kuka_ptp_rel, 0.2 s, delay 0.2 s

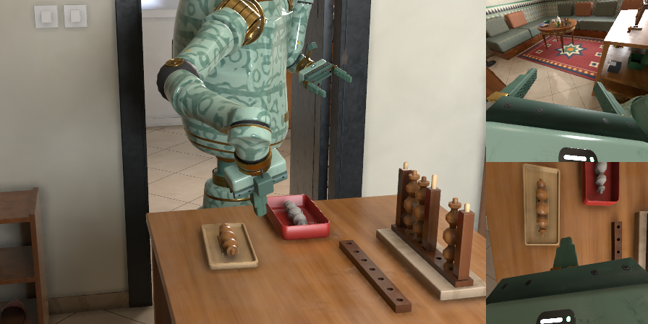R joints -32 68 43 63 139 -127 58, 214 -650 123, 0 45 -89, 80 54 27, 0. L joints -17 112 -72 118 39 89 126, 238 429 168, 79 -53 -31, -61 -73 -30, 110. Torso joints 339. Base. Camera 502 -2012 633, -22 93 -29, 97 23 0

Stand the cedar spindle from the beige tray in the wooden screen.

R: PTP_REL {A1 -1.78, A2 1.51, A3 -3.77, A4 -2.73, A5 2.43, A6 -0.57, A7 3.41}
R: GRIP(33.5)
